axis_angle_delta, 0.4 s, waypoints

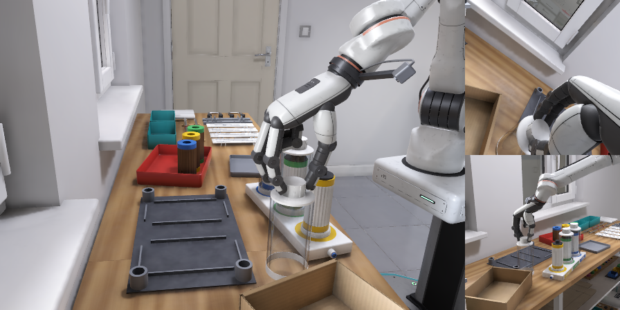R 664 217 217, 0 0 -100, 97 -24 0, 34, tips 21 38 176, 35 92 178, 8 93 178, -14 58 83, -30 58 75. Base. Camera 1004 760 484, -35 -87 -33, -93 37 3

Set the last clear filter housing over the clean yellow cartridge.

position: 0.0 0.0 9.3; rotation: 0.00 0.02 1.00 18.6; gripper: 1.9; thumb: 0.6 4.9 -2.0; index: -0.4 -2.5 -0.9; middle: -0.1 -2.2 -1.0; ring: -0.1 0.2 -0.3; little: 0.0 0.1 -0.3
base: 0.0 0.0 0.0
